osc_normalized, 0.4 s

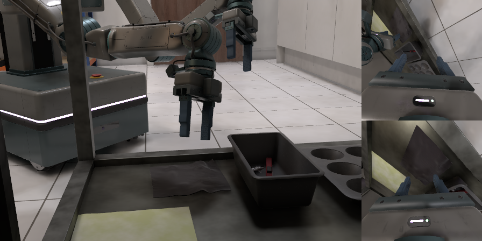R 780 -160 96, 16 -35 -92, 4 94 -34, 60. L 728 92 217, 29 -45 -85, -2 88 -47, 81. Camera 1285 -788 354, -63 73 -27, 76 65 -3

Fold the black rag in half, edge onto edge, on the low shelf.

[-0.151, -0.067, -0.117, 0.189, -0.032, -0.349, 0.41, -0.014, -0.069, -0.196, -0.125, 0.226, 0.354, -0.16]
